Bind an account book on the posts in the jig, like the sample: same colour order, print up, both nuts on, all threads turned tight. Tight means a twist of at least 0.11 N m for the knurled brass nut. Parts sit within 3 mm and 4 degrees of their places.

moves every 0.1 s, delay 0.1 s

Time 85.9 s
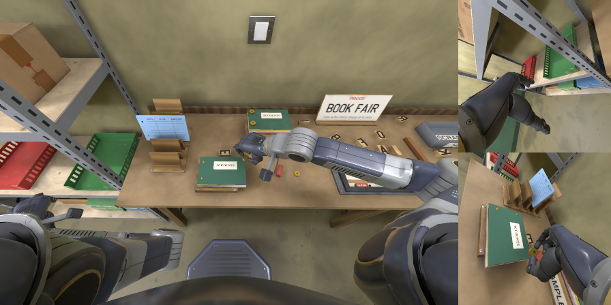C556 R511626328493599516417486554008t518530607i518561609m506545563r490541557l478541552e611576279 L362632277466594493551513415096t515512623i521394624m504394625r487393622l472396602e454626256 E500556

R470498502502482500500
R470499502500482498500
R470500502499483497500
R470500502497483496500
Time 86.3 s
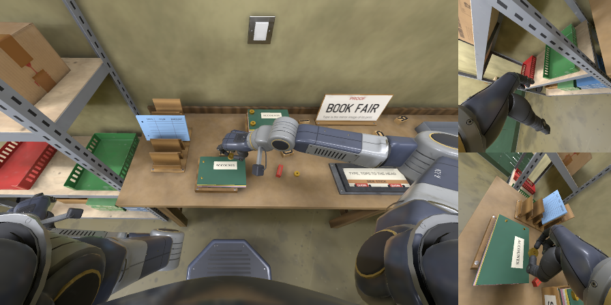C556 R497625329491598515405486529008t518530607i518561609m506545563r490542556l478542551e603569291 L362632277466594493551513415096t515512623i521394624m504394625r487393622l472396602e454626256 E500556

R470500502496484496500
R470501502496484496500
R471502502495484495500
R473503502495484496500e462503519
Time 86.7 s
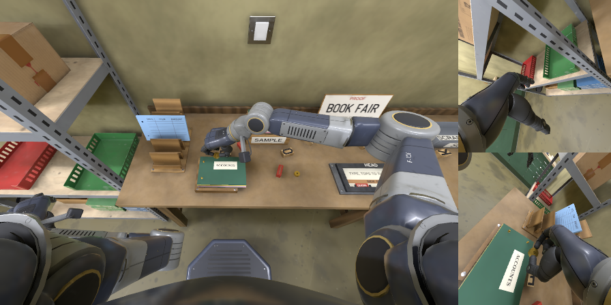C556 R484626330495600507400494506008t518530607i518561609m506545563r490542556l478542551e588567303 L362632277466594493551513415096t515512623i521394624m504394625r487393622l472396602e454626256 E500556

R475505501496486496500
R481506501497489497500
R488507500498492499500
R494506500499496500500
